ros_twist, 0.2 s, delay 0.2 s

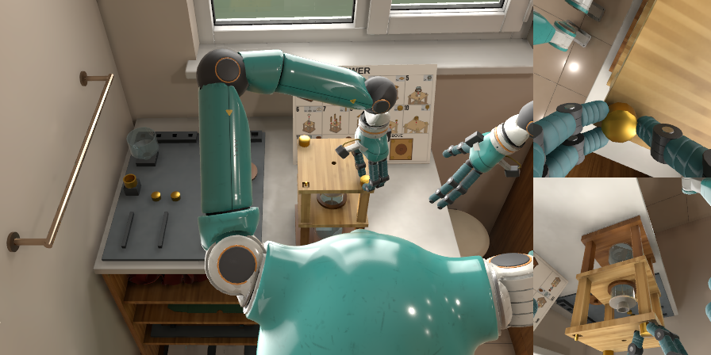R 328 -171 1133, 14 53 -84, -97 24 0, 126, tips 0 -75 146, 12 74 147, -12 74 147. L 333 -8 1107, 1 -1 -100, 87 49 0, 19, tips 0 19 145, 12 -18 146, -12 -17 146. Base. Camera -471 95 1971, 67 10 -74, 11 -99 -4

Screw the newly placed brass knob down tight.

right_twist: {linear: {x: 0.000, y: 0.000, z: 0.000}, angular: {x: 0.00, y: 0.00, z: 0.00}}
right_gripper: {position: 0.126}
right_thumb: {thumb_x: 0.000, thumb_y: 0.000, thumb_z: 0.000}
right_index: {index_x: 0.000, index_y: 0.000, index_z: 0.000}
right_middle: {middle_x: 0.000, middle_y: 0.000, middle_z: 0.000}
left_twist: {linear: {x: -0.001, y: -0.006, z: 0.000}, angular: {x: 0.00, y: 0.00, z: -2.26}}
left_gripper: {position: 0.004}
left_thumb: {thumb_x: 0.000, thumb_y: 0.000, thumb_z: 0.000}
left_index: {index_x: 0.000, index_y: 0.000, index_z: 0.000}
left_middle: {middle_x: 0.000, middle_y: 0.000, middle_z: 0.000}
cmd_vel: {linear: {x: 0.000, y: 0.000}, angular: {z: 0.00}}
